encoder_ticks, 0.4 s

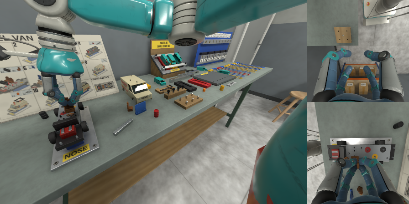R joints 70 28 -59 87 78 -85 119, 476 -36 108, 1 23 -97, 63 -76 -18, 5, tips 0 -9 122, 9 0 122, 0 10 123, -9 0 123. L joints 116 81 -105 127 -69 74 -80, 353 279 239, 0 0 -100, -78 -62 0, 44, tips 0 29 123, 29 0 123, 0 -28 123, -29 0 123. Torso joints 486. Base. Head -41 32. Camera 145 -58 251, 64 -55 -53, -65 -76 0
2846,2370,1372,3041,2937,1079,3403,5,0,-9,122,9,0,122,0,10,123,-9,0,123,3373,2970,848,3498,1268,2894,1135,44,0,29,123,29,0,123,0,-28,123,-29,0,123,486,0,0,2048,1587,2411

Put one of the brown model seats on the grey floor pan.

2842,2370,1369,3044,2929,1084,3406,0,-1,13,106,-30,4,80,-1,-30,78,32,3,76,3373,2970,848,3498,1268,2894,1135,44,0,29,123,29,0,123,0,-29,124,-29,0,123,486,0,0,2048,1587,2411
